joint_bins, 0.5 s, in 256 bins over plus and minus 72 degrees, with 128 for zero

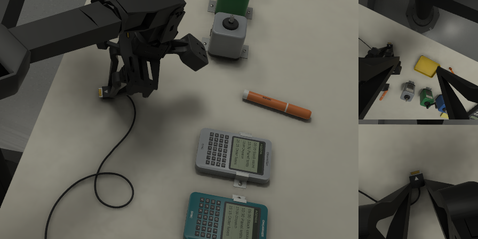R joints 46 59 46 12 93 33, 386 -66 799, -36 -6 -93, -20 98 1, 23. L joints 55 30 62 2 87 57, 344 56 973, -3 -2 -100, -4 100 -2, 66. Camera 458 -576 1448, 5 57 -82, 99 4 9

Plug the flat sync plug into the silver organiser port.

130 107 154 104 105 42 49 128 128 128 128 128 128 255
